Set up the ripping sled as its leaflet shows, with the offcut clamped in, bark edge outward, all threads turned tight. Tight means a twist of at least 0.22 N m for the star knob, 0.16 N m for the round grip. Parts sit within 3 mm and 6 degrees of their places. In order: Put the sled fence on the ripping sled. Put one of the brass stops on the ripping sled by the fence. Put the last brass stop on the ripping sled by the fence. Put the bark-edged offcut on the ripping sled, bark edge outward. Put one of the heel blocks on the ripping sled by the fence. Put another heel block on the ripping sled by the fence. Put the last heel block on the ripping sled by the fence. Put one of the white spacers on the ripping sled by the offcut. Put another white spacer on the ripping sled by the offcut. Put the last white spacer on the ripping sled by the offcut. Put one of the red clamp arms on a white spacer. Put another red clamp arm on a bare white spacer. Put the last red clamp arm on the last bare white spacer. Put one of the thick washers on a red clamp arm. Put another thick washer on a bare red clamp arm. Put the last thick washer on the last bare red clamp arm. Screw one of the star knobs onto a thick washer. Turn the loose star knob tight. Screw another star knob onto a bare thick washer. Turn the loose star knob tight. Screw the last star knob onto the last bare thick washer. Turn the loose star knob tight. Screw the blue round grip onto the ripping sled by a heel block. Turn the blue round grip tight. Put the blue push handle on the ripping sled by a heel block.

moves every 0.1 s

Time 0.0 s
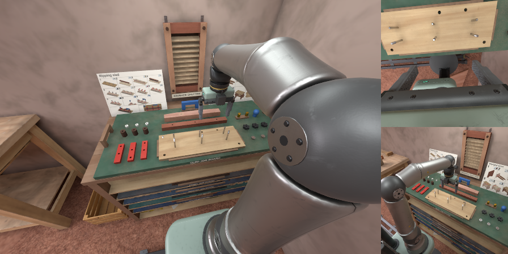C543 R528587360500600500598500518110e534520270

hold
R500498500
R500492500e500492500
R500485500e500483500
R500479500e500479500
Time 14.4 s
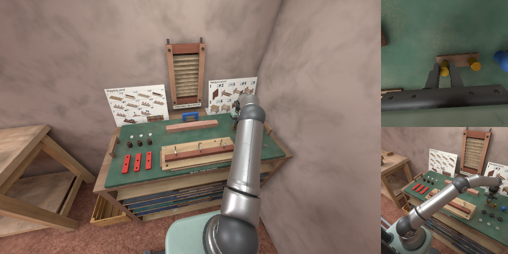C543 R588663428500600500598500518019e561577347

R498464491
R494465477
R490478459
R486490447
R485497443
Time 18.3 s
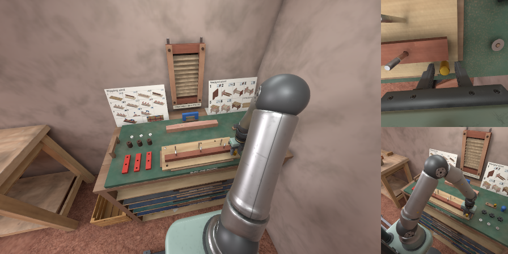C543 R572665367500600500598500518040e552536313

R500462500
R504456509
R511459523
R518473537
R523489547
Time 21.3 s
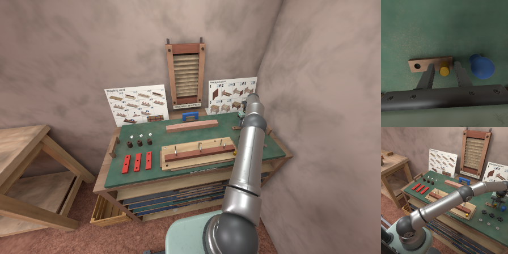C543 R603667431500600500598500518040e569591349

R500500500501500500460
hold
hold
hold
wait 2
R500495500
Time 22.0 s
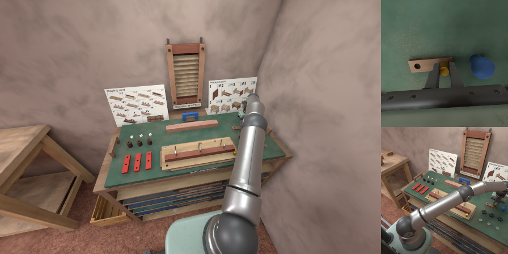C543 R603667431500600500598500518019e569590349

R500487500
R500473499
R499459499
R491451494
R479451487
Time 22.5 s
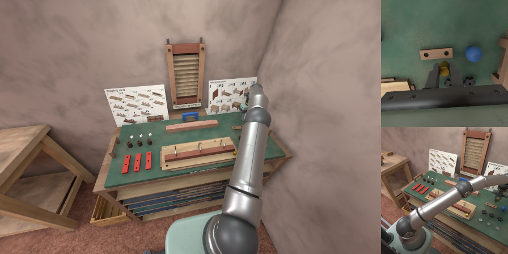C543 R600648429500600501598500518019e567581346

R465462478
R455479472
R449492468499500500500
R447498466
R447500466
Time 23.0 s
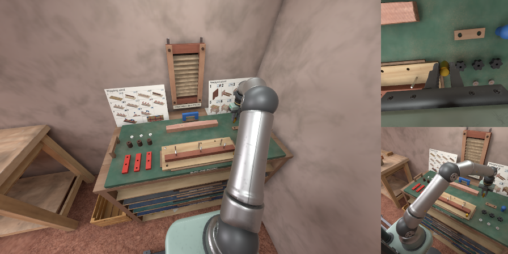C543 R574639413500600501598500518019e553552332

R447500467
R447500467
R447500467
R447499467
R447499467
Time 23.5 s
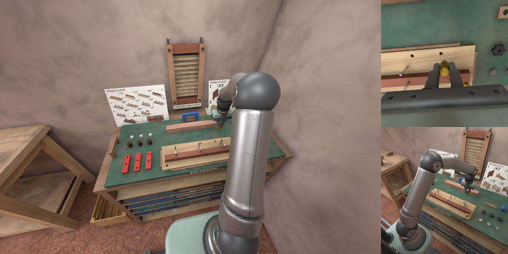C543 R544639395500600501598500518019e539537318

R447500467
R447500467
R447500467
R448499467
R448499468
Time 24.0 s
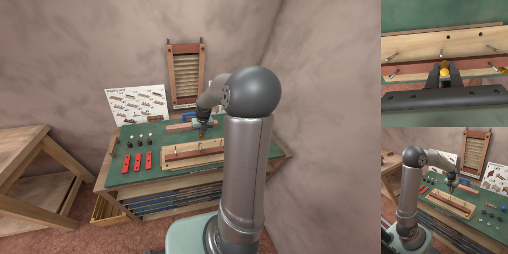C543 R515639377500600500598500518019e529529305

R447500468
R447500467
R447500467
R447500467
R448499468500500500500
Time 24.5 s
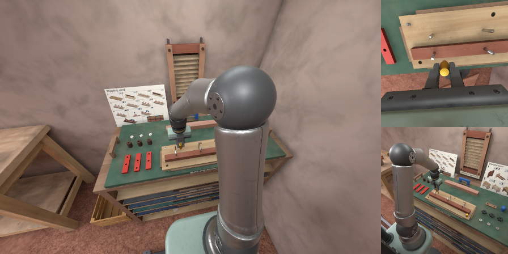C543 R486639359500600500598500518019e521526296

R450504469
R453514471
R465527478
R483540489
R496542498
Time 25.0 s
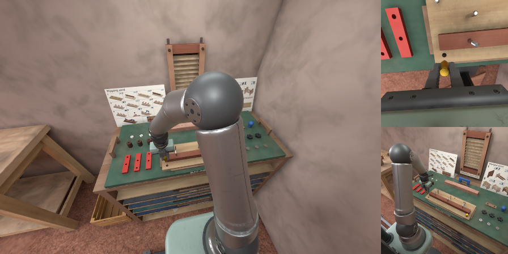C543 R468653347501600500598499518019e512529299

R500531501
R501517500
R501506500
hold
hold
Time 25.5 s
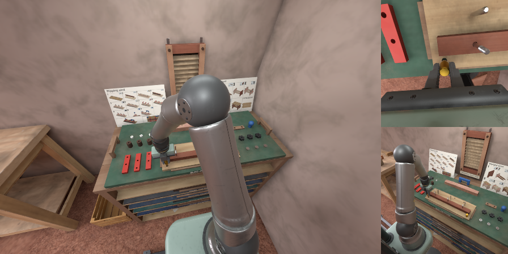C543 R468660348500600500598500518019e508533304

R500504500
R500508500
R500509500
R500508500
R500507500
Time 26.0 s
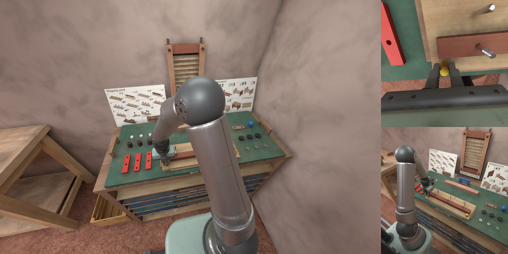C543 R468664348500600500598500518019e507534306

R500507500
R500507500
R500507500
R500505500
Re501501504
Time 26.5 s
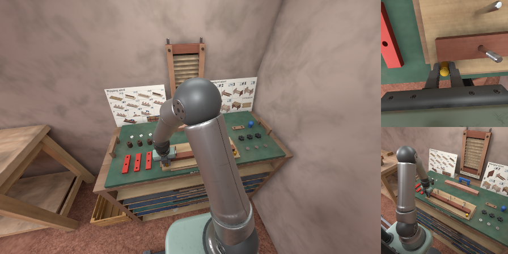C543 R468667348500600500598500518019e505536308

hold
hold
R500503500500500500540
R500503500500500500540
R500503500500500500540
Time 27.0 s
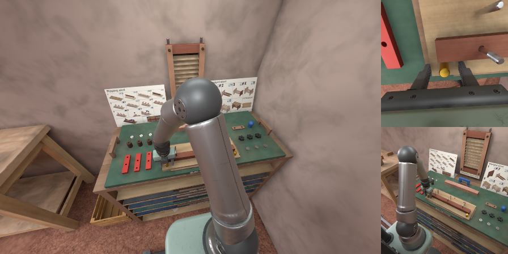C543 R468667348500600500598500518059e506536309

R500500499500500500519
hold
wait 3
R500499500
R500491500
R500480500
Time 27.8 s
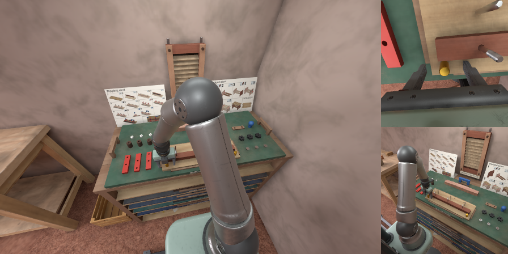C543 R468666347500600500598500518074e507535308

R500466501
R501457504
R508458517
R516466533
R521482546
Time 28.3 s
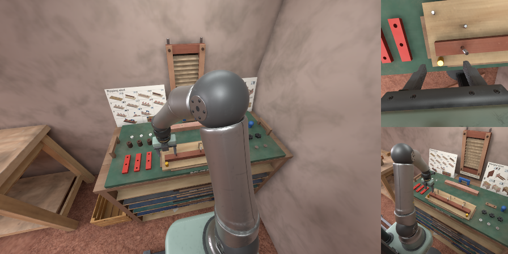C543 R471646355500600500598500518074e515529300

R524496553
R525502556
R525502555
R526502555
R526502555
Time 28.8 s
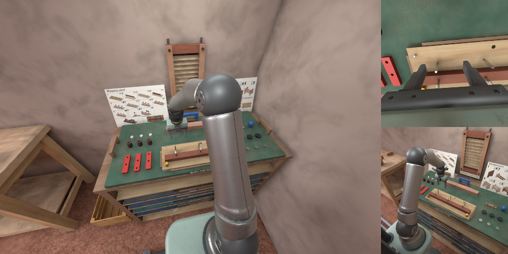C543 R485645385500600500598500518074e518537316

R525502555
R525501555
R526502556
R525502555
R523502551
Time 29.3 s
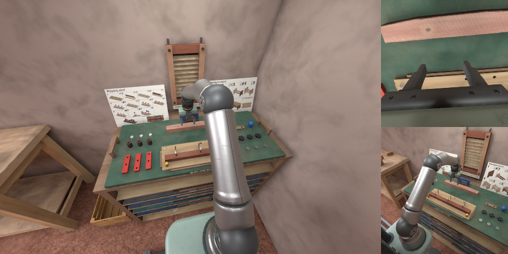C543 R499646415500600500598500518074e522553335

R521502545
R514507530
R507511516
R501507506
R500503502
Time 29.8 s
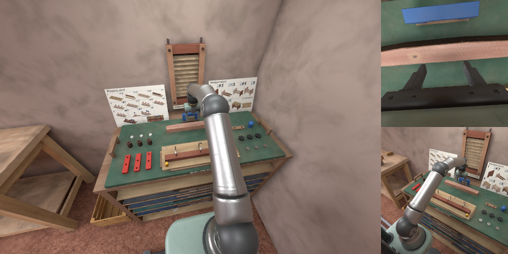C543 R506649430500600500598500518074e524565344

hold
hold
R499501500500505500500
R499502500500510500500
R498504500500516499500
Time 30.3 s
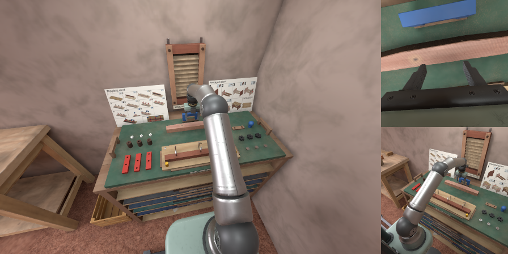C543 R506650430500600500600500508074e523565345

R498505501500523499500
R497506501500527500500
R497507501500529500500
R496508501500530500500
R496507501500531500500
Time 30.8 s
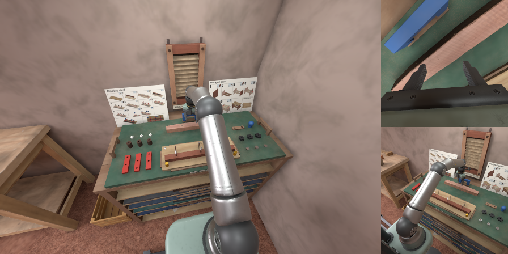C543 R504654430501600500590499455074e518568345

R497507501501531500500
R497507501501530500500
R497508500500530500500
R497508501500531500500
R497507501500531500500
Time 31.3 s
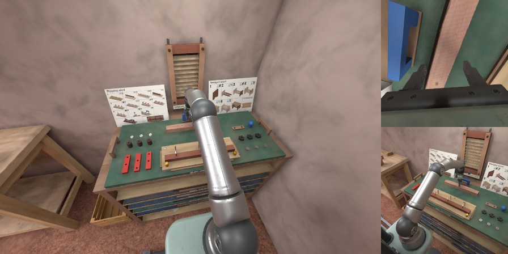C543 R502658431501600500549500413074e514570346

R497507501500529500500
R498508500500524500500
R498509500500518500500
R499513500500510500500
R499516501
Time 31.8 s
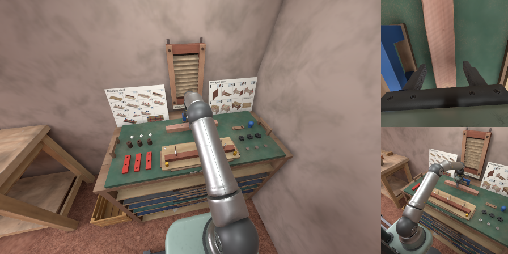C543 R501664431500600500517499401074e511573347

R500512500
hold
hold
hold
R500500500500500500460
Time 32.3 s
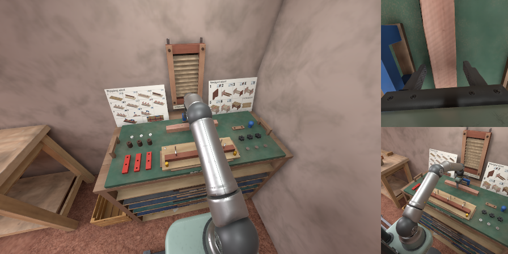C543 R501666431500600500518499402074e510575347

R500500500500500500460
R500500500500500500460
R500500500500500500490
R500500500500500500490
R500500500500500500490
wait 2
R500498500
R500491500
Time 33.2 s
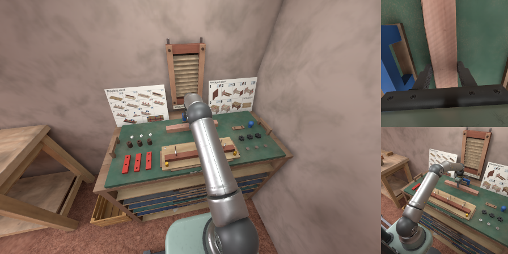C543 R501666431500600500518500402050e510574347

R500479500
R500463501
R501451499500499500500
R502448494500497500500
R504453489500493500500
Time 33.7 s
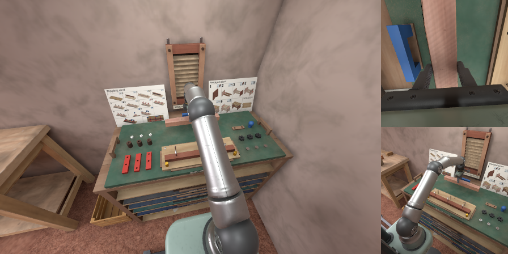C543 R501646430500600500520500402050e512566343

R504469486500485499500
R505485484500478499500
R506494483500475500500
R507496481500475500500
R507498479500476500500
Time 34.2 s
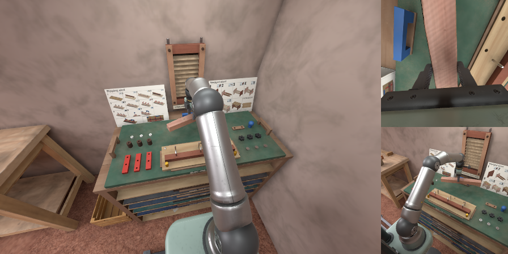C543 R504638421500600500557500418050e515554334

R506498478500476500500
R507498478500475500500
R507498479500475499500
R506499479500475499500
R506498478500475500500
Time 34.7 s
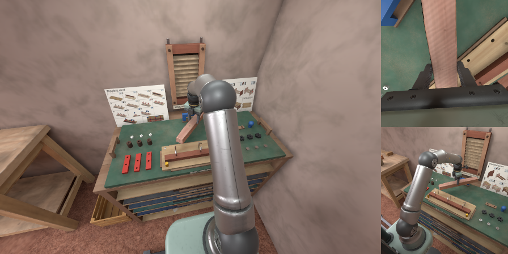C543 R508638409501600500589500455050e521544326

R508498478500475500500
R507498478500475500500e514488486
R506499479499475500500
R508498479500475500500
R507498479500475500500
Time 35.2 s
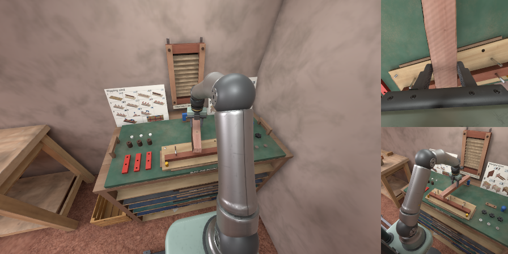C543 R512637397500600500600500503050e528537318

R507498478500475500500
R507499478500475500500
R507498478500476500500
R506498479500475500500
R507498479500475500500
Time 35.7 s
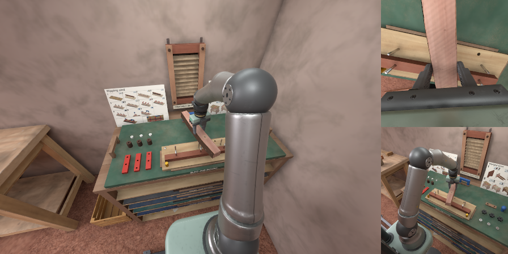C543 R515637385500600500586500551050e532532309

R507498479500475500500
R507498478500475500500
R507499478500475500500
R507499478500475500500
R507499478500475500500
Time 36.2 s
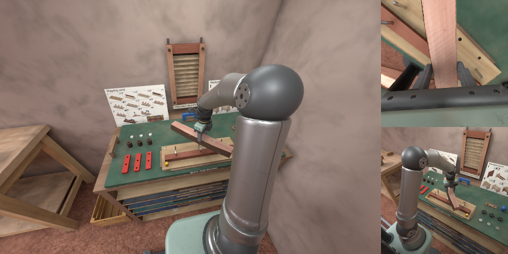C543 R519637373500600500551500586050e535527300

R507498479500475500500
R507498479500475500500
R507499478500475500500
R506499478500476500500
R506500480500476500500
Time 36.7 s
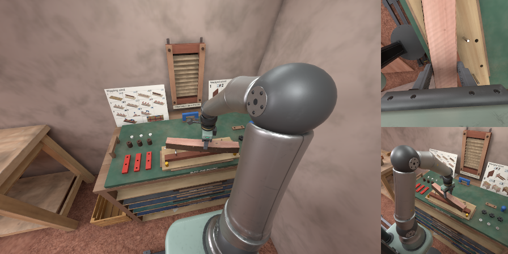C543 R523637361500600500505500600050e536524290

R505509484500481500500
R504519488500487500500
R502522494499494501500
R501519498
R500511500500500500500
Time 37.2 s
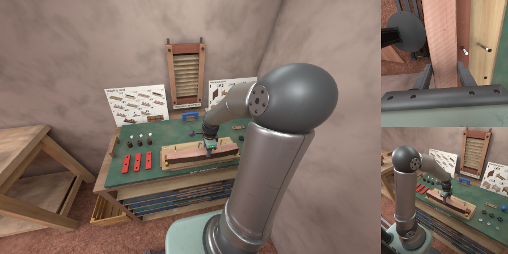C543 R525647356500600500483500599050e537525292

hold
hold
hold
R500506501500500501500
R500514501
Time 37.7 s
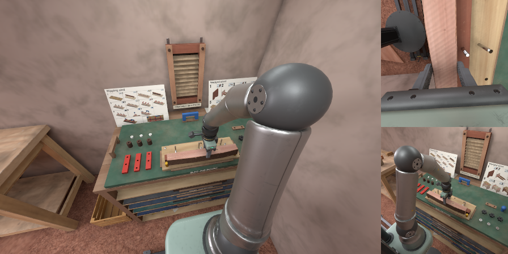C543 R525649356500600500483500598050e538525295

R500514501
R500509500
R500507500
R500508500
R499510500
